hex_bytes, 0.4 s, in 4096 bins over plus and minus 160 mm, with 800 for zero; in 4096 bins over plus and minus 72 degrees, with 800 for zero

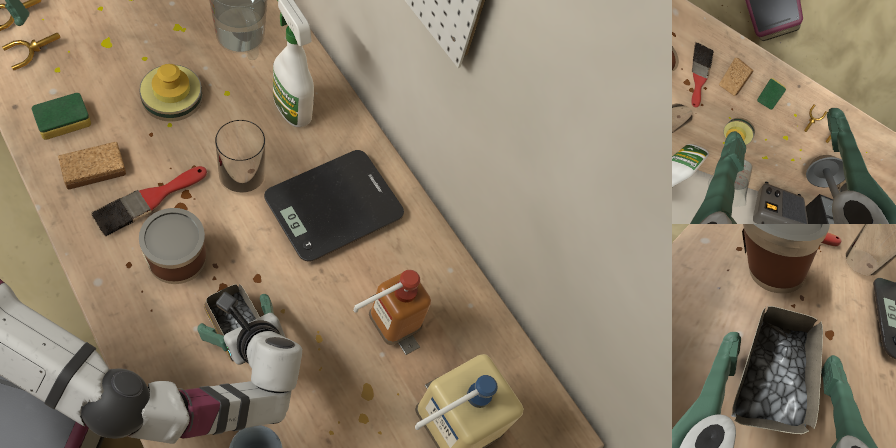R -79 1262 506, -35 72 61, 87 0 49, 100. L -488 987 917, 0 100 0, -97 0 26, 100. Camera 1293, 6 87 48, 100 -7 0

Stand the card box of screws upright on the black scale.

7F87FE8088027FB8026748007FF800800800800000
